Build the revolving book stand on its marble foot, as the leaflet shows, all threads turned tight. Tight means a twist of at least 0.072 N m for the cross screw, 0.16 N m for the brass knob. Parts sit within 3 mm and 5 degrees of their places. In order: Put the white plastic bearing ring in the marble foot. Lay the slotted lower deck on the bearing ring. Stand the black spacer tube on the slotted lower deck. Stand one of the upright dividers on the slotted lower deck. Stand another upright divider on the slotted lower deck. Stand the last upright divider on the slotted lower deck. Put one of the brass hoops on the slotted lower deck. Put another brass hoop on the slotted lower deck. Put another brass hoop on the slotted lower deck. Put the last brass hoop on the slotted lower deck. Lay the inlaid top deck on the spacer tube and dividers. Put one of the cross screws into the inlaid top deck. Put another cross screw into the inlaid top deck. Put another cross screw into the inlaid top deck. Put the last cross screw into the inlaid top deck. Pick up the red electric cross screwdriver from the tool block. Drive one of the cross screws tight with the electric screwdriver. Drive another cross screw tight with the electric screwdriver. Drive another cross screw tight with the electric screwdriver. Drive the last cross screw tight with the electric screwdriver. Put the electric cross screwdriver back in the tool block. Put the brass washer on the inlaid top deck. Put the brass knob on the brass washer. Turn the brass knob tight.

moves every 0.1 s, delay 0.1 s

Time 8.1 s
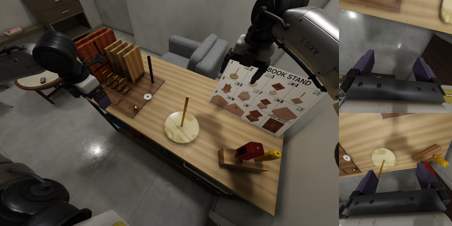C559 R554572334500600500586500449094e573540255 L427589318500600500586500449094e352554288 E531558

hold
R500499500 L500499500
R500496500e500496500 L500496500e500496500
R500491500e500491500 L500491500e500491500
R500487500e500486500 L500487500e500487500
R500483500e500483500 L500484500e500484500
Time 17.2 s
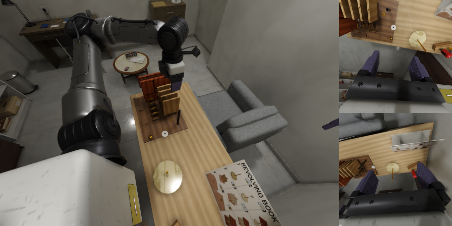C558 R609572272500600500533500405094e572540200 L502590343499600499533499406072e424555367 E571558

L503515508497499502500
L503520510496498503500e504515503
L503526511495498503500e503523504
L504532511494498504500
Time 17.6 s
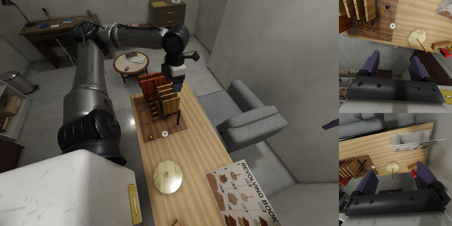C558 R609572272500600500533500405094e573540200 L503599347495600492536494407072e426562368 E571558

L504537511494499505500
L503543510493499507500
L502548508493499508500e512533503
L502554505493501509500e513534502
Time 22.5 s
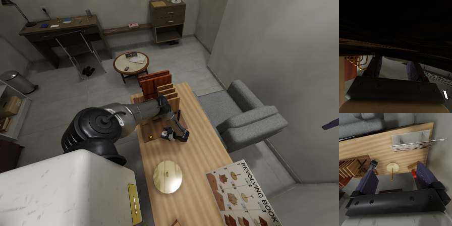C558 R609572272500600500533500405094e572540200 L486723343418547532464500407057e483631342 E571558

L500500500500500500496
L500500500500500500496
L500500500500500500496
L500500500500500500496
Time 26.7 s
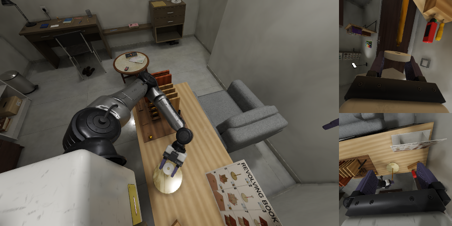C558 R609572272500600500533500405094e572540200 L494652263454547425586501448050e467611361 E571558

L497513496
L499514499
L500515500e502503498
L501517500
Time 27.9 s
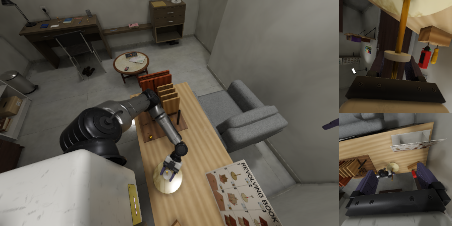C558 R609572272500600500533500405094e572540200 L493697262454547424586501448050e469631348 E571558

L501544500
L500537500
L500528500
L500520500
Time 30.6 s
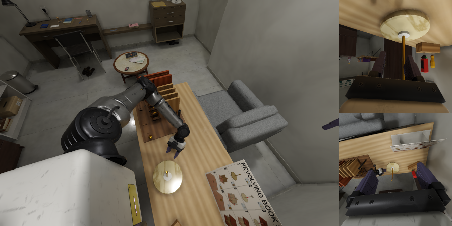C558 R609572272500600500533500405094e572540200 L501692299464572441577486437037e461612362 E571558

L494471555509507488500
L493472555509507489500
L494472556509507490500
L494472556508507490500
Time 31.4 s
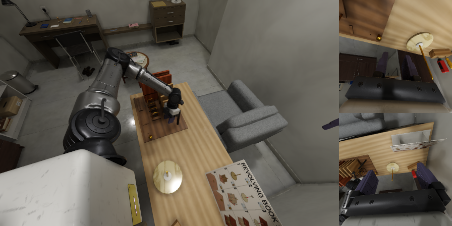C558 R609572272500600500533500405094e573540200 L496667348481593468556484419035e435582370 E571558

L493474556508506493500
L493474556508506494500
L493474557507506494500
L493475557507505494500
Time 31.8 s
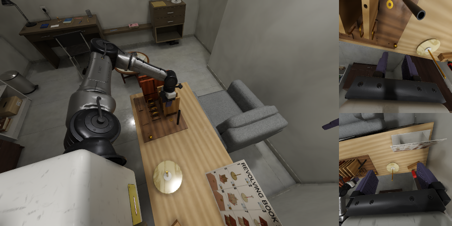C558 R609572272500600500533500405094e572540200 L493656373488597480547488413035e427573369 E571558

L493476557507505495500
L493477557507505495500
L493480558507505495500
L493483560507504496500
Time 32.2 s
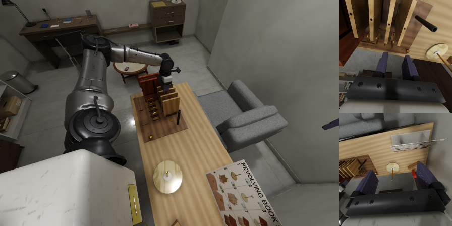C558 R609572272500600500533500405094e572540200 L490646398495599491540493408035e424570368 E571558

L494489561506504497500
L494496561505504497500
L494506559504503497500
L495515555503502498500e534520506
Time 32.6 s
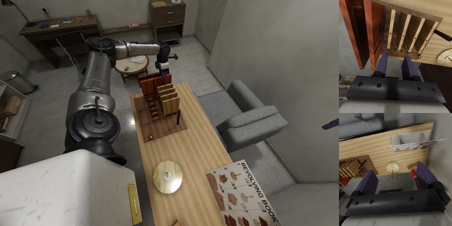C558 R609572272500600500533500405094e572540200 L486643424500600498534498406035e431575370 E571558

L497524544
L499527532502500500500
L499527518
L500521508
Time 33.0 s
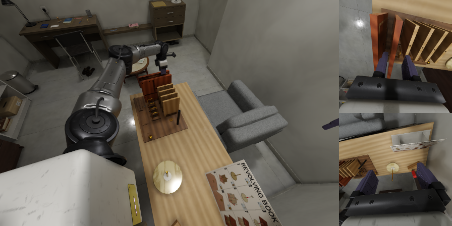C558 R609572272500600500533500405094e572540200 L485653439501600499533499406035e447584371 E571558

L501512503
hold
hold
hold
hold
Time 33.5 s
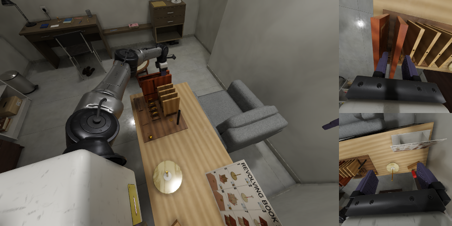C558 R609572272500600500533500405094e572540200 L485656440500600500534500406035e449586371 E571558

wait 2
L491504496
L482508492
L475510489500500501500
L476511489
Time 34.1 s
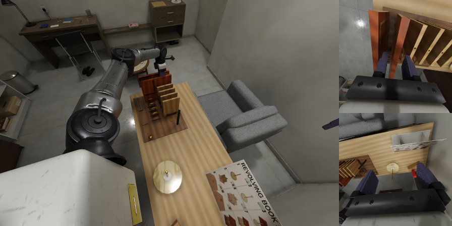C558 R609572272500600500533500405094e572540200 L480659437500600500534500406035e441584370 E571558

L479513491
L483517492
L490521495
L496523498
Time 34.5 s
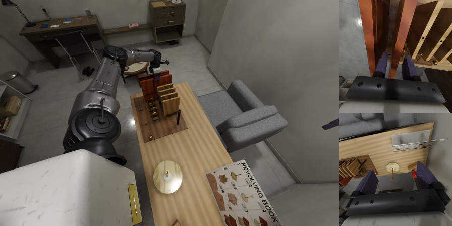C558 R609572272500600500533500405094e572540200 L472665434500600500534500406035e436583370 E571558

L500521500
L501516500
L500508500
L500503500
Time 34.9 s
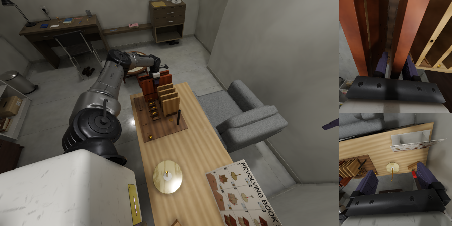C558 R609572272500600500533500405094e572540200 L471673433500600500534500406035e439588370 E571558

hold
L500500500500500500464
hold
hold
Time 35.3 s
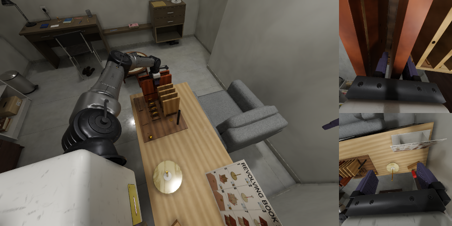C558 R609572272500600500533500405094e572540200 L471674433500600500534500406034e439588370 E571558

hold
hold
hold
hold
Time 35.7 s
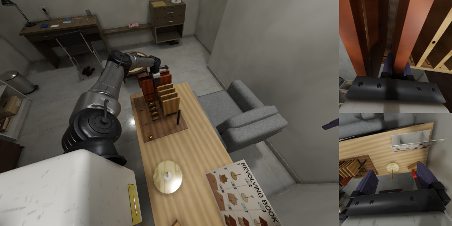C558 R609572272500600500533500405094e572540200 L471674433500600500534500406016e439588370 E571558

hold
L501486500
L500470500
L499452502
L498442501
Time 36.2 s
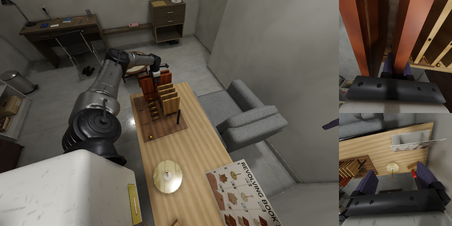C559 R609572272500600500533500405094e572540200 L471666433499600500533500406015e434581370 E571558

L497435499
L495433496
L494434492
L496435486
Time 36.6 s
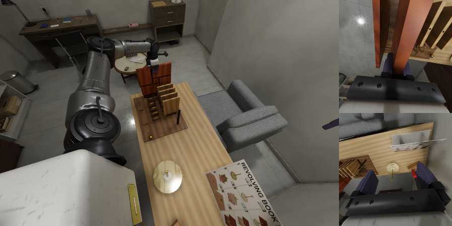C558 R609572272500600500533500405094e572540200 L470639432499600500533500406016e423568368 E571558

L498437480e472479489
L500438476e473484488
L502441471e476485488
L503445469
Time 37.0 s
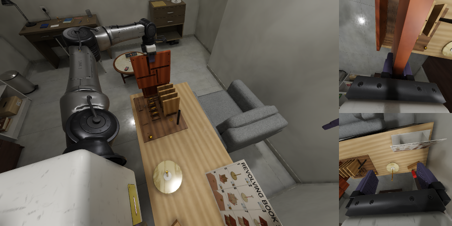C558 R609572272500600500533500405094e572540200 L469613422499600500534500406016e412560363 E571558

L502451471
L502458476
L502468482
L501478489
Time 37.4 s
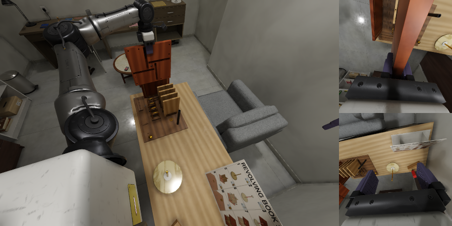C558 R609572272500600500533500405094e572540200 L470594410499600500534500406016e407557360 E571558

L501488495
L501494499
hold
hold
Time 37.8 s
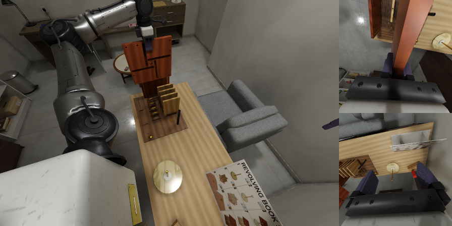C558 R609572272500600500533500405094e572540200 L470590408500600500534500406016e406556359 E571558

B499500500
B494500500
B485500500
B474501500
B464501500
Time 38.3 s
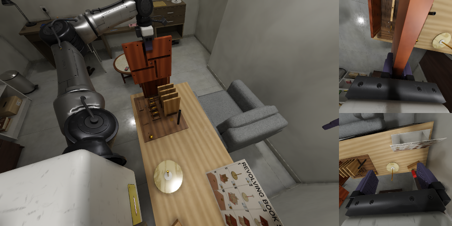C558 R607572271500600500533500405094e568540199 L468590407500600500534500406016e402556358 E571558

B456500500
B448500500
B442501500
B437501500
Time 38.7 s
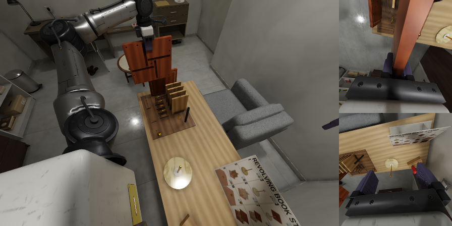C559 R604572267500600500533500406094e564539194 L465589403500600500534500406016e398556353 E571558

B434501500
B432501499
B433501499
B436501500
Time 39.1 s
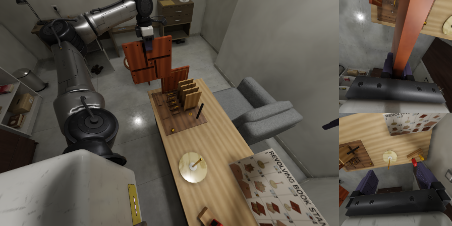C558 R601570269500600500533500406094e562537196 L462587405500600500534500406016e395554355 E571558

B439500500
B444500500
B451501500
B459501500
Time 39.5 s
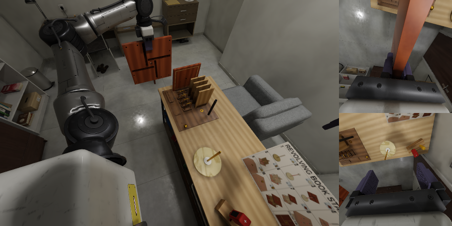C559 R605572266500600500533500406094e567539194 L465590402500600500534500406016e399556352 E571558

B468500500
B478500500
B489500500
hold
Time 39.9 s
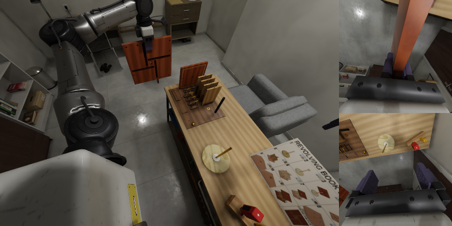C558 R609572271500600500533500405094e572539200 L470590408500600500533500406016e406556359 E571558

hold
hold
hold
hold
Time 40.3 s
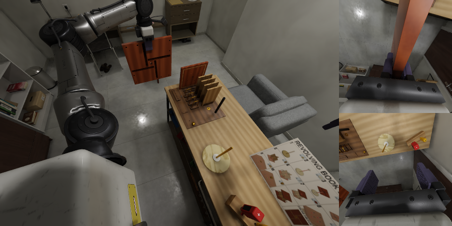C558 R611569275500600500533500406094e575537203 L471587411500600500534500406016e408553362 E571558

hold
L504489498496497498500
L511483493491494497500
L523486486488491494500
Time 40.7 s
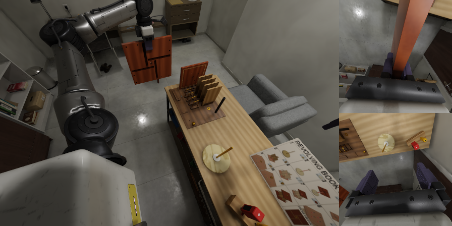C558 R611569275500600500533500406094e575537203 L472584410501600495537495407016e410554363 E571558

L534495480485489492500
L543504475484487491500
L548510472484487491500
L550514469484488490500
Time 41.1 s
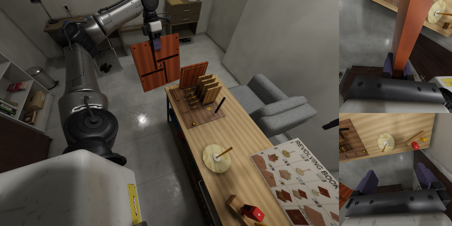C558 R611569275500600500533500406094e575537203 L488584401516595475551470419016e417558367 E571558

L550517468484488489500
L550518468485488488500
L550519467485487487500
L550520466486488486500
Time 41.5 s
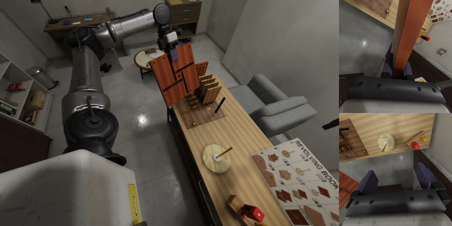C558 R611569275500600500533500406094e575537203 L510593387538583459557444439016e421561368 E571558

L549520466486488486500
L548521465487488485500
L548522465488488484500
L546523465489488484500
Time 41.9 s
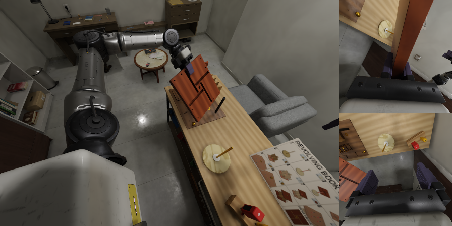C558 R611569275500600500533500406094e575537203 L532603372563564455551423463016e426565370 E571558

L546523464489489484500
L543523463490489484500
L540524463492490484500
L530520468494492487500
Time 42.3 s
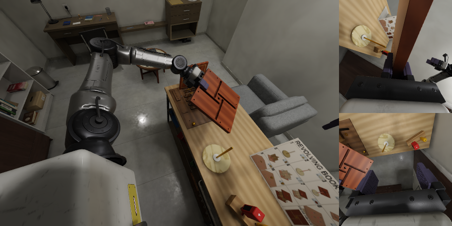C558 R611569275500600500533500406094e575537203 L551614356583540461537409483016e436575372 E571558

L522516474496494490500
L518513477497495491500
L518513476497496491500
L517516470496495490500
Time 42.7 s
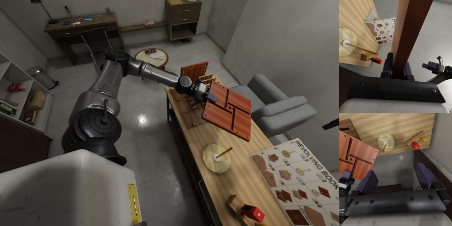C558 R611569275500600500533500406094e575537203 L561622345591527469525404491016e442588371 E571558

L517520465496494489500
L513525460496494489500e507570472
L509528454497495489500e505570464
L503529449497496490500
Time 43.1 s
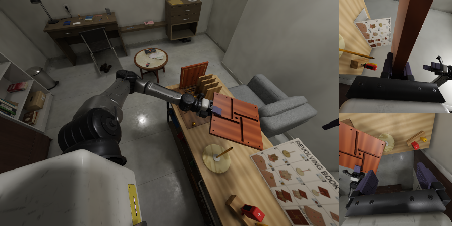C558 R611569275500600500533500406094e575537203 L567632330596513477512401497016e446615361 E571558

L497530447498497492500
L493528452498498494500
L491524461499498495500
L493520471
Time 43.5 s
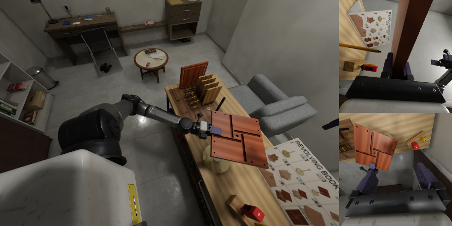C558 R611569275500600500533500406094e575537203 L565646308598504482504400499016e443637343 E571558

L496516481499500497500
L499509490
L500502496
L501498499499500497500
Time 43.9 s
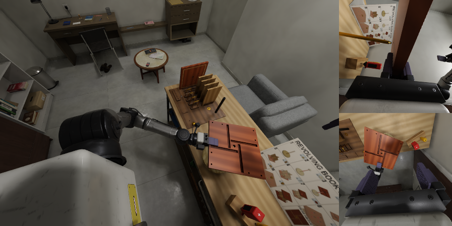C558 R611569275500600500533500406094e575537203 L563653301598503482503400499016e441643335 E571558

hold
L501496499
L501496499500500497500
L501496499500500496500
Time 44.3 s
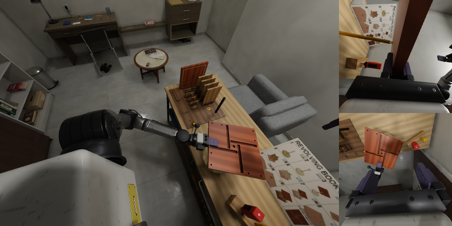C558 R611569275500600500533500406094e575537203 L563653301598502483502400500016e440644333 E571558

hold
hold
hold
L502495500
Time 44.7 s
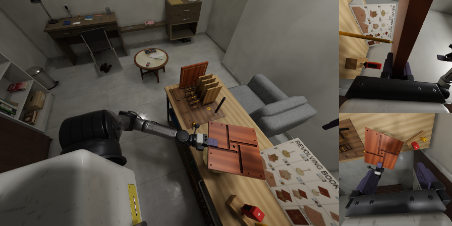C558 R611569275500600500533500406094e575537203 L563653301598502483501400499016e440645332 E571558

hold
hold
L502494499
L503493499
